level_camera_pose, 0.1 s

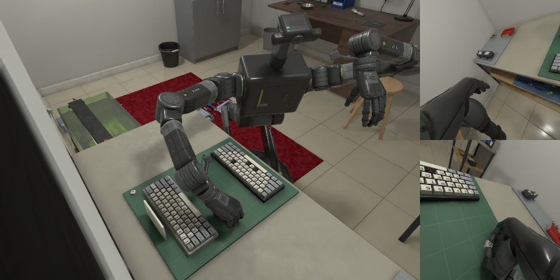R 42 746 476, 0 100 0, 96 0 -26, 5, tips 17 32 107, 18 59 108, 7 44 73, -10 40 66, -21 39 59. L 481 511 724, 0 100 0, -13 0 99, 96, tips 15 12 123, 21 -106 124, 4 -106 125, -13 -107 122, -28 -104 102. Base. Camera 754, -1 65 76, 100 2 0
R511687369500600500596500474005t500500500i500500500m500500500r500500500l500500500 L620628431500600500487500599096t500500500i500500500m500500500r500500500l500500500 B500500500

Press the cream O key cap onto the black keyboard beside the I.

R511683371500600500594500467001t501502498i501496498m500500498r500500498l501500498
